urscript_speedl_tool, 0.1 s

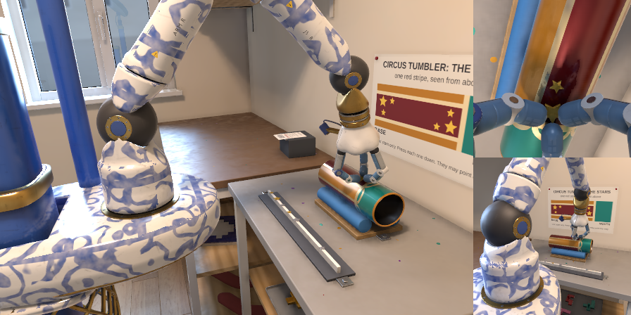R 272 310 712, 22 96 17, 97 -24 6, 11, tips 0 -14 133, 12 7 133, -10 6 133. Base. Camera 429, -2 32 95, 100 6 0

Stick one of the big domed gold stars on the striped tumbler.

speedl(in_tool([0.001, 0.003, 0.013, 0.00, 0.00, 0.00]), a=5)
rq_move(255)
set_thumb([0.000, 0.000, 0.000])
set_index([0.000, 0.000, 0.000])
set_middle([0.000, 0.000, 0.000])
set_base([0.000, 0.000, 0.00])
